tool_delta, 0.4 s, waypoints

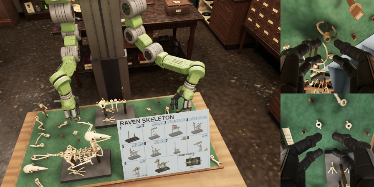R -396 846 736, 0 100 0, -11 0 99, 19, tips 18 -17 147, 18 17 147, -18 17 147, -18 -18 146. L 179 880 794, -35 91 -24, 58 0 -82, 23, tips 18 20 146, 18 -20 146, -18 -20 146, -18 20 147. Base. Camera 979, -3 69 73, 100 4 0

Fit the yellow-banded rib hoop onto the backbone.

R500500500500499500499t500501499i500500500m500500500r500500500 L505500513500500500501t500501500i500500500m500500500r500500500 B500500500
